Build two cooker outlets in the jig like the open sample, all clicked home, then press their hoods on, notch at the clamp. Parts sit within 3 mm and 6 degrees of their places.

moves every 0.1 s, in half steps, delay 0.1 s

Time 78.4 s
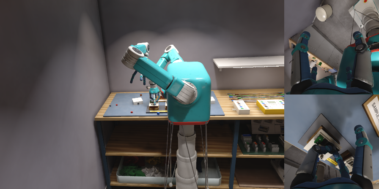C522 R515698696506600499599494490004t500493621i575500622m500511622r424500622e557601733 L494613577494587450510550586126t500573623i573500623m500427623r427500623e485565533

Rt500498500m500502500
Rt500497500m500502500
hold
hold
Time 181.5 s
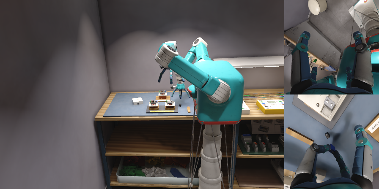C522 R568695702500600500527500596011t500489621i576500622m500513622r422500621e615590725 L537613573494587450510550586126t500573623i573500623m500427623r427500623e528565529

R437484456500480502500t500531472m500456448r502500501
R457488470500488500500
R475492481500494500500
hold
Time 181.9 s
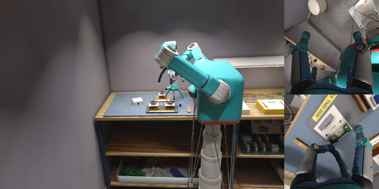C522 R554691693500600500511500599011t500489621i575500622m500513622r424500622e605600728 L537613573494587450510550586126t500573623i573500623m500427623r427500623e528565529

hold
hold
R502498500
hold
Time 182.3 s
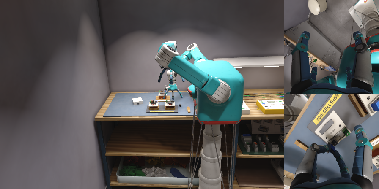C522 R553691692500600500511500599011t500489621i575500622m500513622r424500622e603601729 L537613573494587450510550586126t500573623i573500623m500427623r427500623e528565529

R502500498506502499500
R503504496511504498500
R501512496
R500520498
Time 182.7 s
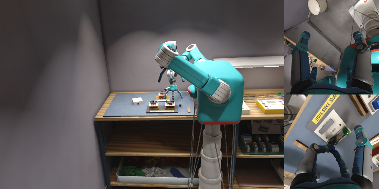C522 R553692692501600504512496599011t500489621i575500622m500513622r424500622e602603729 L537613573494587450510550586126t500573623i573500623m500427623r427500623e528565529

R502520498
R502516500
R502514500
R500512500
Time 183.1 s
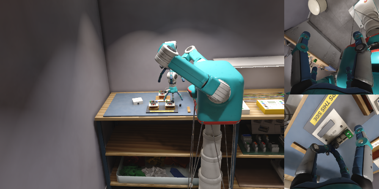C522 R553696691501600504512496599011t500489621i575500622m500513622r424500622e600606729 L537613573494587450510550586126t500573623i573500623m500427623r427500623e528565529

hold
R502502500
hold
hold
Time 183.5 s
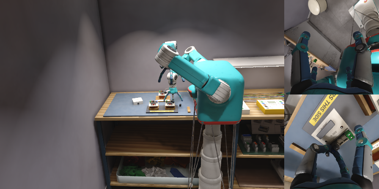C522 R553697691501600504512495599011t500489621i575500622m500513622r424500622e600607729 L538613573494587450510550586126t500573623i573500623m500427623r427500623e528565529

R502510500
R504518503
R504524503
R506528503500502498500t500531471m500456450
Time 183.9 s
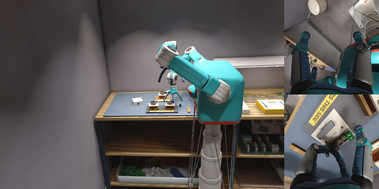C522 R553698691501600505512495599010t500490620i575500622m500513622r424500622e599607729 L538613573494587450510550586126t500573623i573500623m500427623r427500623e528565529

hold
hold
R504510503
R502498502
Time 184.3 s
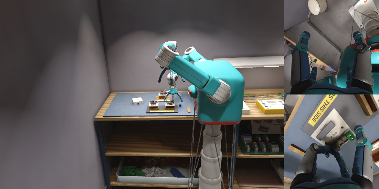C522 R553699691500600505513494599010t500491619i575500622m500514622r424500622e599608729 L538613573494587450510550586126t500573623i573500623m500427623r427500623e528565529

R500492502
R500490500
hold
R502494500
